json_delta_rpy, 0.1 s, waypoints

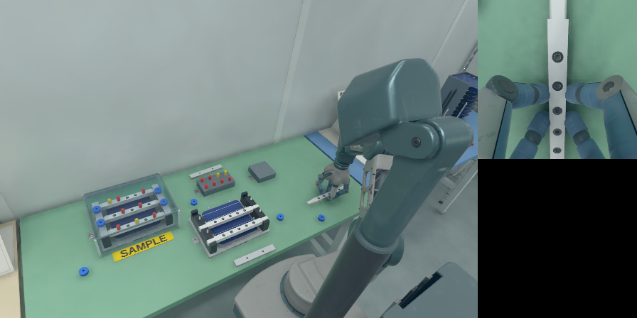R 362 -417 18, 0 0 -100, 69 -72 0, 27, tips 0 -23 157, 23 0 157, 0 23 157, -23 0 157. Base. Camera -150 453 921, 62 -45 -64, -52 -85 10

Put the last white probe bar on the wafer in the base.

{"arm": {"position": {"x": 0.1, "y": -0.3, "z": 32.7}, "rotation": {"roll": -0.2, "pitch": 0.3, "yaw": 0.7}, "grip": 0.08, "thumb": {"thumb_x": 0.0, "thumb_y": 7.5, "thumb_z": -3.3}, "index": {"index_x": -12.1, "index_y": 0.0, "index_z": -5.5}, "middle": {"middle_x": 0.0, "middle_y": -10.8, "middle_z": -5.1}, "ring": {"ring_x": 11.4, "ring_y": 0.0, "ring_z": -5.1}}}
